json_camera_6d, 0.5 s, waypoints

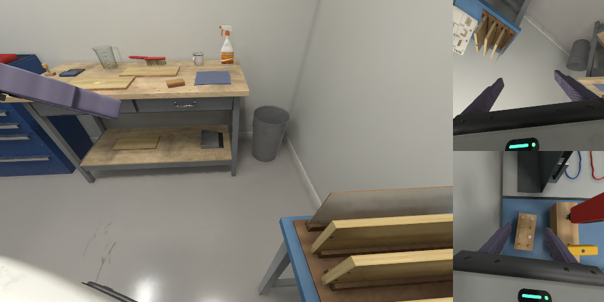R 734 674 -166, -5 94 33, -100 -7 5, 84. L -187 -64 277, 78 18 60, -58 -14 80, 128. Base. Camera 501, 0 -74 -67
{"right": {"position": [0.734, 0.674, -0.166], "rotation": [-0.066, 0.324, -0.944, -0.996, -0.072, 0.045], "gripper": 0.084}, "left": {"position": [-0.187, -0.064, 0.277], "rotation": [-0.229, 0.973, 0.006, -0.581, -0.142, 0.802], "gripper": 0.128}, "base": [0.000, 0.000, 0.000]}

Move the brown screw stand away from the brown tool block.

{"right": {"position": [0.738, 0.687, -0.155], "rotation": [-0.076, 0.350, -0.934, -0.997, -0.054, 0.061], "gripper": 0.084}, "left": {"position": [-0.186, -0.064, 0.277], "rotation": [-0.229, 0.973, 0.006, -0.582, -0.142, 0.801], "gripper": 0.128}, "base": [0.000, 0.000, 0.000]}
